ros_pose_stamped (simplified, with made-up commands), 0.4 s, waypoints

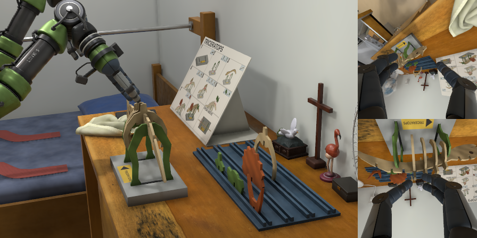R 607 -22 245, 55 9 -83, -8 100 5, 19, tips 0 -19 145, 12 17 146, -12 18 146. L 537 295 299, 23 -46 -86, 68 71 -20, 79, tips 0 49 146, 12 -48 147, -12 -48 147. Base. Camera 390 -1241 593, 25 91 -32, 96 -28 -4
right_pose: {position: {x: 0.6074, y: -0.0223, z: 0.2454}, orientation: {x: -0.032, y: 0.956, z: 0.037, w: 0.291}}
right_gripper: {position: 0.0191}
right_thumb: {thumb_x: 0.0000, thumb_y: -0.0186, thumb_z: 0.1450}
right_index: {index_x: 0.0115, index_y: 0.0173, index_z: 0.1464}
right_middle: {middle_x: -0.0115, middle_y: 0.0179, middle_z: 0.1463}
left_pose: {position: {x: 0.5373, y: 0.2949, z: 0.2990}, orientation: {x: 0.336, y: 0.903, z: -0.184, w: 0.196}}
left_gripper: {position: 0.0793}
left_thumb: {thumb_x: 0.0000, thumb_y: 0.0486, thumb_z: 0.1457}
left_index: {index_x: 0.0115, index_y: -0.0476, index_z: 0.1467}
left_middle: {middle_x: -0.0115, middle_y: -0.0479, middle_z: 0.1469}
base: {forward: 0.0000, left: 0.0000, turn_left: 0.000}

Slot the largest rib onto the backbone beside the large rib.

right_pose: {position: {x: 0.6510, y: 0.0000, z: 0.2616}, orientation: {x: -0.243, y: 0.941, z: 0.093, w: 0.216}}
right_gripper: {position: 0.0198}
right_thumb: {thumb_x: 0.0000, thumb_y: -0.0190, thumb_z: 0.1450}
right_index: {index_x: 0.0115, index_y: 0.0176, index_z: 0.1464}
right_middle: {middle_x: -0.0115, middle_y: 0.0184, middle_z: 0.1462}
left_pose: {position: {x: 0.5376, y: 0.2950, z: 0.2988}, orientation: {x: 0.336, y: 0.903, z: -0.183, w: 0.195}}
left_gripper: {position: 0.0796}
left_thumb: {thumb_x: 0.0000, thumb_y: 0.0487, thumb_z: 0.1456}
left_index: {index_x: 0.0115, index_y: -0.0479, index_z: 0.1467}
left_middle: {middle_x: -0.0115, middle_y: -0.0483, middle_z: 0.1469}
base: {forward: -0.0002, left: 0.0002, turn_left: 0.000}
